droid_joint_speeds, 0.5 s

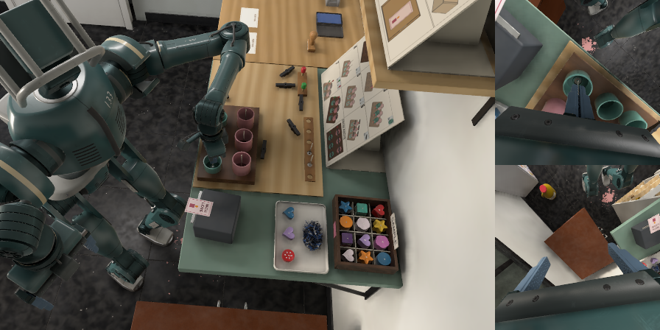R joints -8 131 34 99 -45 101 -151, 356 -322 317, 0 0 -100, 0 100 0, 110. L joints 97 48 -90 125 -83 92 -54, 358 161 76, 0 0 -100, -76 65 0, 1. Torso joints 371. Base. Camera 719 -362 1031, -23 49 -84, 88 48 4

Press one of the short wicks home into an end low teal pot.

[0.00, 0.01, 0.00, -0.01, 0.00, 0.00, 0.00, 0.00, -0.01, 0.00, 0.00, 0.00, -0.01, -0.01, 0.00, 1.00, -0.001, 0.000, 0.000, 0.000]
